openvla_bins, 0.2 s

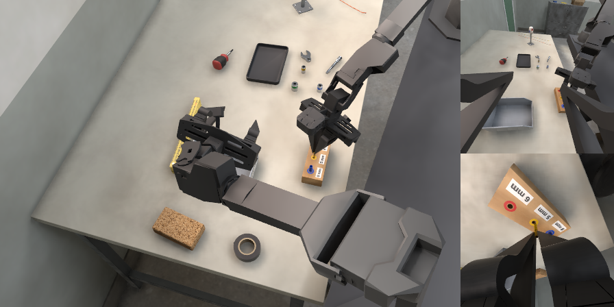R 207 -9 1017, -22 73 64, 65 60 -46, 3. L 14 -67 813, 38 -49 78, 90 40 -19, 66. Camera 938, -10 -53 -84

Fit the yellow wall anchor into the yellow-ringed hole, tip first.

128 128 129 128 128 128 0 128 128 128 128 128 128 254
